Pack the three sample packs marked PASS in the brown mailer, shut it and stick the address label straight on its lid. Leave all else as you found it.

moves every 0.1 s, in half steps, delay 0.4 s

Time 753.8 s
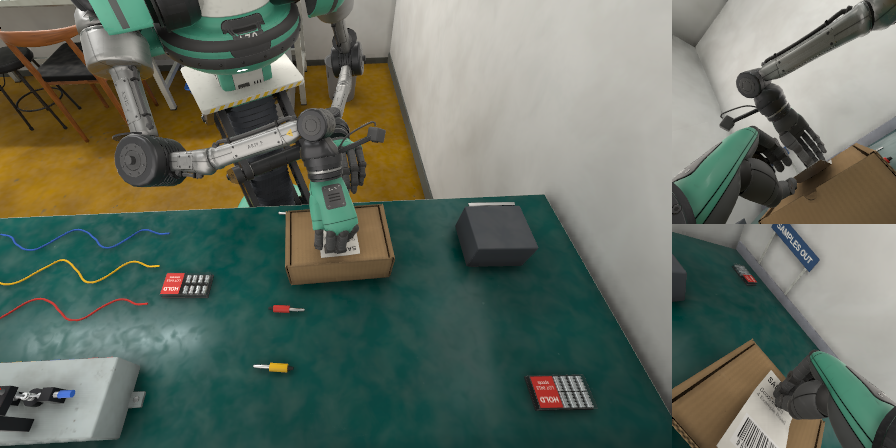C554 R505625333495600498532500405000t513541625i521549625m504550625r487551621l472553609e417600361 L507619359512548413494588547015t515469625i521438625m504439625r488438622l473436609e512621495

R495510551m500498499 L601490513e579456513
R495510551e499508506 L599488516e595436514
R495508547t503504499i500499499 L591488517500500502500e587430514
R494508543 L573492516e565438513
R495506535 L548494511500500502500
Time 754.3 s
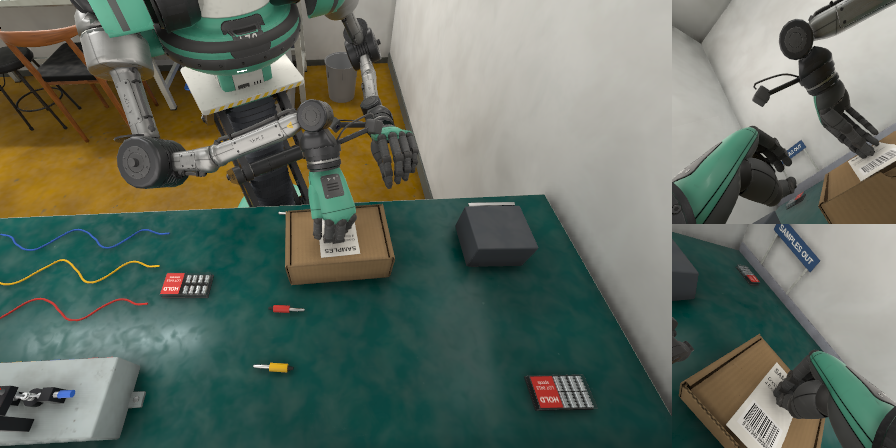C554 R504625340495600497531499405000t512543624i521550625m504552626r487551621l472553609e416601362 L533613362513547413495588546014t515468625i521438625m504439625r488438622l473436609e524615499

R497506519
L504500501
L500500500
hold
R494490501t503500500i500503501m500502500r500503501l499503501 Lt500505500i500495500m500494500r500494500l500495500
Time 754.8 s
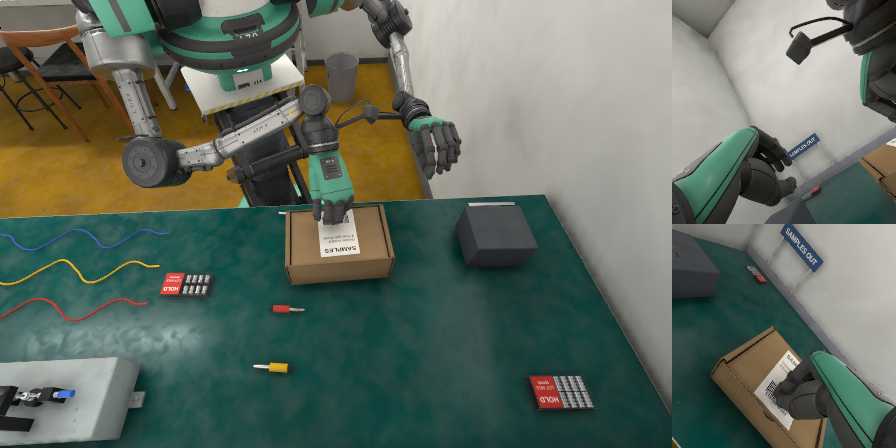C554 R503625350495600498531499405000t513543624i521549625m504551626r487551621l472553609e417603364 L552611365512547412494588546014t515468625i521438625m504439625r488438622l473436609e544599502

R488462498500498502500t502484502i501517503m500512502r499514502l497514503 Lt500510500i500490500m500489500r500490500l500490500
R469440492500496500500t502471501i501535502m499531501r499531501l499530501 Lt500515500i500485500m500485500r500487500l500487500
R441440486500496498500t501467500i500535500m500532500r500533499l501529499 Lt500517500i500483500m500484500r500485500l500485500
R423446485499498496500t500476498i499522497m501521498r501522498l501518497 Lt500518500i500483500m500483500r500483500l500485500
R419448486499502496500i499510497m501511498r501510498l502511497 Li500488500m500488500r500486500l501489499
R426450489500504498500t500495499e444476474
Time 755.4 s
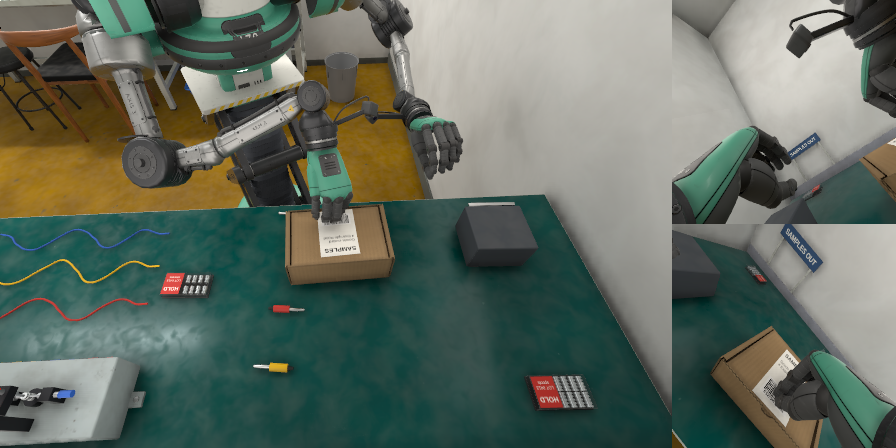C554 R502622350495600498532500405000t514539625i521553627m504555626r487556623l471558611e417602363 L552611365512547412494588546024t515473625i521433625m504433625r488433622l473431609e544599502

R436456491500504502500l501503499e445444454 Ll500497499
R450464493501502504500e453432452
R465476495503502506500e467446468 Ll499496499
R479486497e484468484
hold
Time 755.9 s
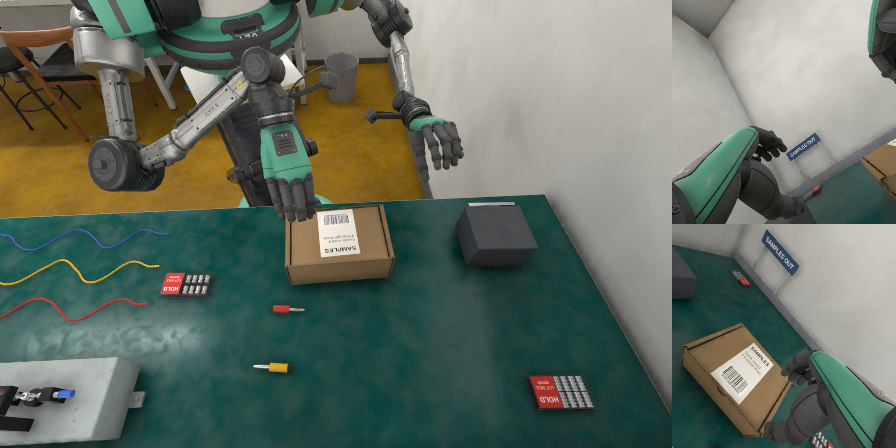C554 R484608347498600497532498405069t515505624i521589626m504589625r487589621l472591609e403600358 L552611365512547412494588546068t515495625i521411626m504411625r488411622l474413610e544599502

hold
hold
hold
hold
R516508496t500503500i500497500m500497500r500496500l500495501e507490493
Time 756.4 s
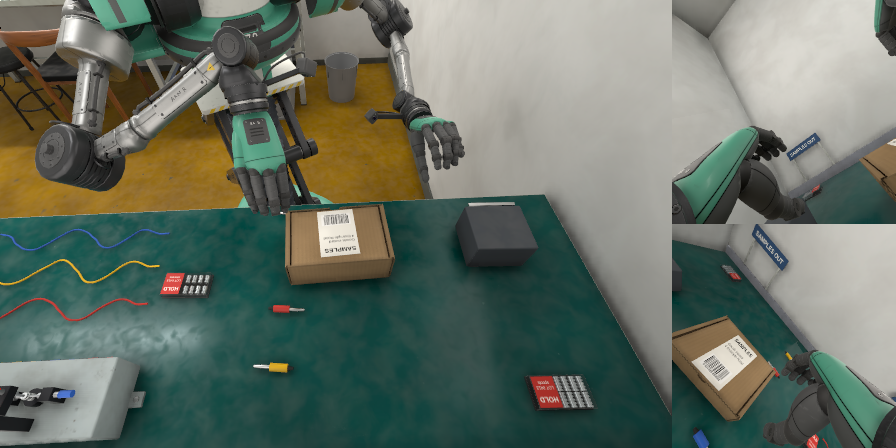C554 R476602346495600498531500405071t515504624i521589625m504590625r488590621l472591609e395589351 L552611365512547412494588546070t515496625i521411626m504411625r488410622l473409608e544599502

R533518489498502500500t500509500i500491500m500492500r500491500l500490501e519482489
R546528483498504500500t500512500i500488500m500488500r500487500l500487500e531490493
R554532482498506498500t500512500i500488500m500488500r500488500l500489500e539502502
R558534481498506498500t500510500i500488500m500488500r500489500l500496500
R558534479496506499500t500509500i500495500m500495500r500495500l500495500
